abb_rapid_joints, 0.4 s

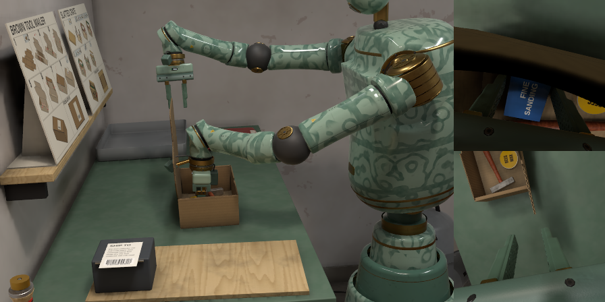R joints 94 26 -56 50 129 -137 -16, 629 -251 262, -2 21 -98, 100 1 -2, 34. L joints 70 2 -68 56 86 -105 82, 579 29 21, 7 0 -100, 1 -100 0, 63. Torso joints 306. Base. Camera 570 1604 641, -4 -96 -28, -100 6 -5
T_ROB_R: MoveAbsJ [93.6,25.9,-56.5,50.3,129.4,-137.0,-16.0], vmax, fine, tool0;
T_ROB_R: g_MoveTo 33.8;
T_ROB_L: MoveAbsJ [70.2,2.4,-68.0,56.3,85.5,-105.5,82.1], vmax, fine, tool0;
T_ROB_L: g_MoveTo 62.8;
Set_torso [305.8];
Set_base [0.0,0.0,0.0];

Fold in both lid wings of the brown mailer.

T_ROB_R: MoveAbsJ [93.6,26.0,-56.5,50.4,129.5,-137.0,-15.9], vmax, fine, tool0;
T_ROB_L: MoveAbsJ [71.0,3.3,-67.5,58.6,87.4,-108.2,84.2], vmax, fine, tool0;
Set_base [0.2,0.2,0.0];
